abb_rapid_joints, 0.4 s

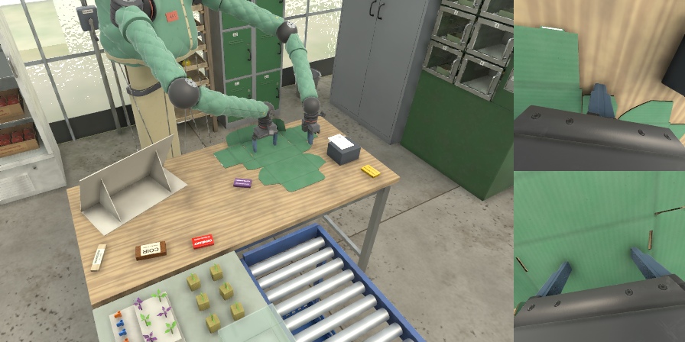R joints 71 28 -112 96 67 -62 107, 672 -47 15, 0 0 -100, -49 -87 0, 109. L joints 65 26 -97 73 -111 61 -74, 861 105 13, 9 -5 -99, 79 -61 10, 0. Torso joints 900. Base. Camera 1422 -1440 1135, -39 67 -63, 87 50 0
T_ROB_R: MoveAbsJ [70.9,27.6,-112.3,95.8,66.7,-62.1,106.9], vmax, fine, tool0;
T_ROB_R: g_MoveTo 109.2;
T_ROB_L: MoveAbsJ [65.0,26.3,-96.9,72.8,-110.8,61.3,-74.4], vmax, fine, tool0;
T_ROB_L: g_MoveTo 0.0;
Set_torso [900.2];
Set_base [0.0,0.0,0.0];

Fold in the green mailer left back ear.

T_ROB_R: MoveAbsJ [70.3,27.3,-112.7,95.0,66.4,-61.6,106.5], vmax, fine, tool0;
T_ROB_R: g_MoveTo 110.0;
T_ROB_L: MoveAbsJ [60.4,33.3,-92.5,79.8,-112.8,42.5,-70.9], vmax, fine, tool0;
T_ROB_L: g_MoveTo 0.5;
Set_torso [898.1];
Set_base [0.0,-0.1,0.0];
